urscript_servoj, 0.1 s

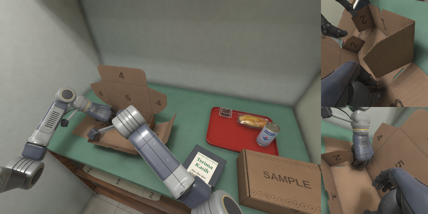R joints -2 56 -62 90 36 -71 21, 457 167 931, 9 11 -99, 59 79 14, 55, tips 15 12 124, 21 82 125, 4 82 125, -12 82 122, -27 84 109. L joints 65 38 -47 84 65 -91 -90, 490 338 838, 31 8 -95, -24 97 1, 0, tips 16 -36 124, 21 -48 125, 4 -49 125, -13 -49 121, -28 -49 109. Torso joints 547. Base. Camera 216 -168 1411, 60 41 -69, 51 -86 -6
servoj([-0.0266, 0.9839, -1.0823, 1.5661, 0.6313, -1.2305, 0.3680]) # right
rq_move(110) # right
set_thumb([0.015, 0.012, 0.124]) # right
set_index([0.021, 0.082, 0.125]) # right
set_middle([0.004, 0.082, 0.125]) # right
set_ring([-0.012, 0.082, 0.122]) # right
set_little([-0.027, 0.084, 0.109]) # right
servoj([1.1305, 0.6635, -0.8129, 1.4663, 1.1404, -1.5953, -1.5745]) # left
rq_move(255) # left
set_thumb([0.016, -0.036, 0.124]) # left
set_index([0.021, -0.048, 0.125]) # left
set_middle([0.004, -0.049, 0.125]) # left
set_ring([-0.013, -0.049, 0.121]) # left
set_little([-0.028, -0.049, 0.109]) # left
set_torso([0.547])
set_base([0.000, 0.000, 0.0000])

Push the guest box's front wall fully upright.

servoj([0.0075, 0.8372, -1.1722, 1.8027, 0.3354, -1.3399, 0.6385]) # right
rq_move(109) # right
set_index([0.020, 0.082, 0.125]) # right
set_middle([0.004, 0.081, 0.126]) # right
set_ring([-0.012, 0.083, 0.122]) # right
servoj([1.1300, 0.6565, -0.8177, 1.4492, 1.1336, -1.5907, -1.5837]) # left
set_thumb([0.019, -0.049, 0.120]) # left
set_index([0.021, -0.046, 0.124]) # left
set_middle([0.004, -0.046, 0.124]) # left
set_ring([-0.012, -0.048, 0.120]) # left
